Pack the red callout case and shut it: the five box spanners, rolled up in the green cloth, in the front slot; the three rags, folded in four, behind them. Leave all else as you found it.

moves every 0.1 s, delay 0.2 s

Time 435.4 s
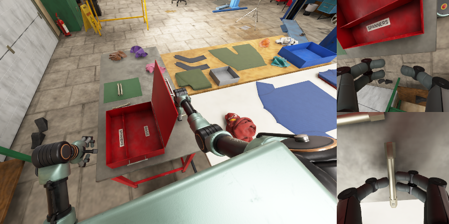C555 R515691374500600500475500597010t500484629i512512630m488512630e540618299 L402653299488593535497535406027t500523630i512478631m488478631e426631208 E480554

R503495495
R507490491
R511485485500499500500
R514482480
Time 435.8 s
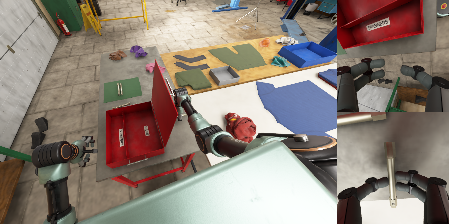C555 R516689372500600500475500597010t500484629i512512630m488512630e541620297 L402653299488593535497535406027t500523630i512478631m488478631e426631208 E480554

R515481477500499500500
R514482478500499500500
R515482478501499500500
R515483477502499501500
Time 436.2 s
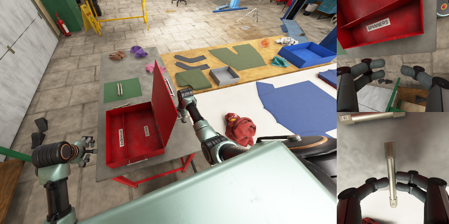C555 R522682364500600501474499597010t500484629i512512630m488512630e547625287 L402653299488593535497535406027t500523630i512478631m488478631e426631208 E480554

R514484476503499501500
R515484476503499501500
R515485477502500501500
R515485477502500501500
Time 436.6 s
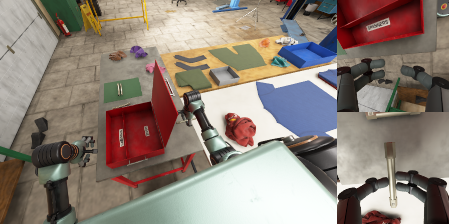C555 R528675354498600505472495596010t500484629i512512630m488512630e556629277 L402653299488593535497535406027t500523630i512478631m488478631e426631208 E480554

R515485476503499501500
R515486475503499501500
R515486475503499501500
R515486475503499501500
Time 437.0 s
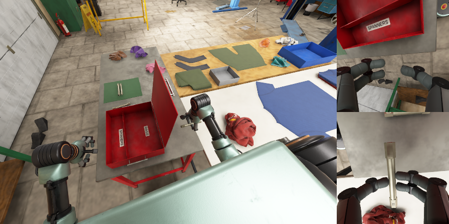C555 R535669344497599510472490595010t500484629i512512630m488512630e568630267 L402653300488593535497535406027t500523630i512478631m488478631e426631208 E480554

R515487475503499501500
R516488474
R514489477502500501500
R512491480502499501500
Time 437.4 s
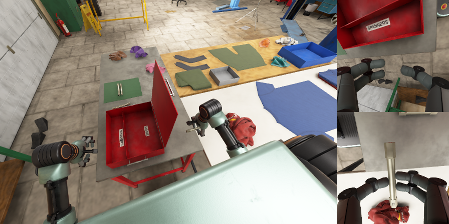C555 R541663333495599514471485594010t500484629i512512630m488512630e583626259 L402653300488593535497535406027t500523630i512478631m488478631e426631209 E480554

R508493484502499501500
R505495488
R503497494
R501498498
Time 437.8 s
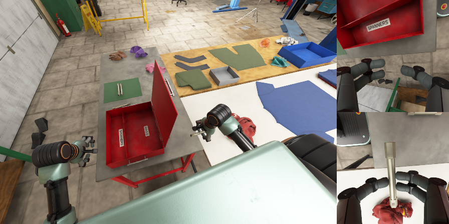C555 R545660326494598517470482594010t500484629i512512630m488512630e596619255 L402653300488593535497535406027t500523630i512478631m488478631e426631209 E480554

hold
hold
B499501500
B491503498
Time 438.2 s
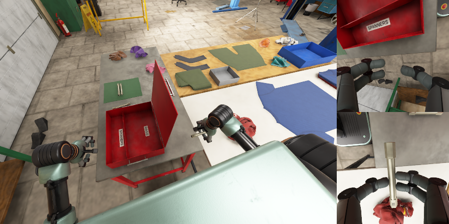C555 R545660326494598516470483594010t500484629i512512630m488512630e597618255 L402653300488593535497535406027t500523630i512478631m488478631e426631209 E480554

B477507496
B462511493
B453514492
B449516491
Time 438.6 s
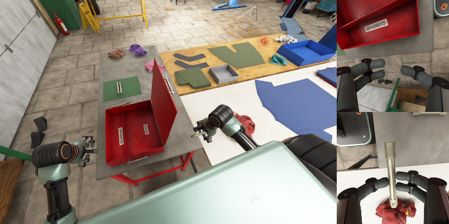C555 R545661324494599516470483594010t500484629i512512630m488512630e598617251 L402653298488593535497535406027t500523630i512478631m488478631e426631204 E480554

R500498497501500500500 B452515492
B461512493
R498501506 B476507495
B492504498
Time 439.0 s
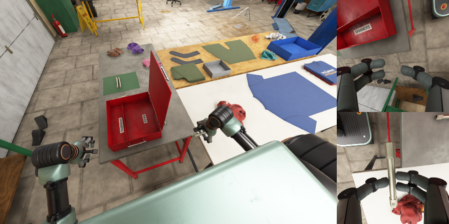C554 R545660327494598517470482594010t500484629i512512630m488512630e597618258 L402652301488592536497536407027t500523630i512478631m488478631e426631212 E480554

B500506499
B502514497
B501524493
B501535491
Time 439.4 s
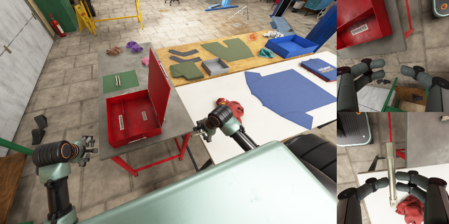C555 R544661326494598516470483594010t500484629i512512630m488512630e595618254 L401652299487593535497535406027t500523630i512478631m488478631e424631207 E480554

B500543490
B499552488
B500557486
B501561484
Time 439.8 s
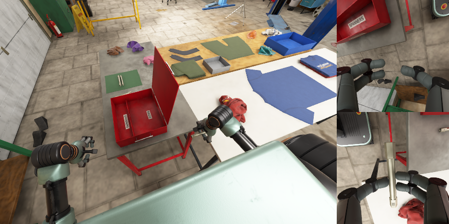C555 R544660326494598517470482594010t500484629i512512630m488512630e596619255 L401652300487593535497535406027t500523630i512478631m488478631e425631209 E480554

B502564484
B501568483
B501569483
B501566483
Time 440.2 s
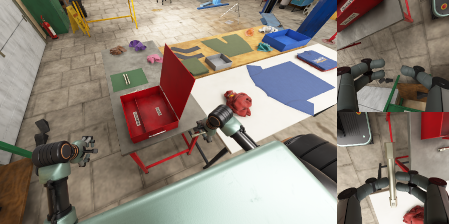C555 R545661326494598516470482594010t500484629i512512630m488512630e596618254 L401652300487593535497535406027t500523630i512478631m488478631e425631208 E480554

B501566484
B501561485
B501556486
B501551487
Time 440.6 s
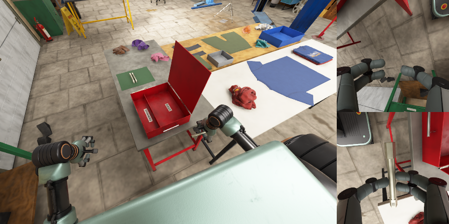C555 R546660326494598517470482594010t500484629i512512630m488512630e598618256 L402653300488593535497535406027t500523630i512478631m488478631e427631210 E480554

B501544489
B501534491
B500525494
B500516496
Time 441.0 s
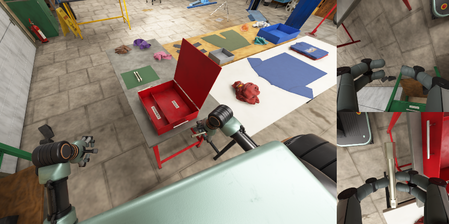C555 R546660326494598517470482594010t500484629i512512630m488512630e598618256 L402653300488593535497535406027t500523630i512478631m488478631e427631209 E480554

B500507498
B503505497
B508511494
B515520490
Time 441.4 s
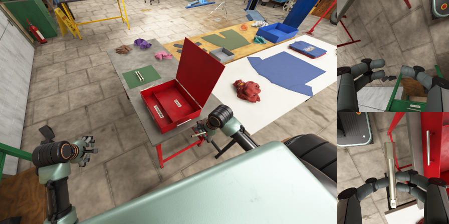C555 R545660326494598517470482594010t500484629i512512630m488512630e597618256 L402652300488593535497535407027t500523630i512478631m488478631e426631209 E480554

B521528486
B526535482
B531542479
B535546476
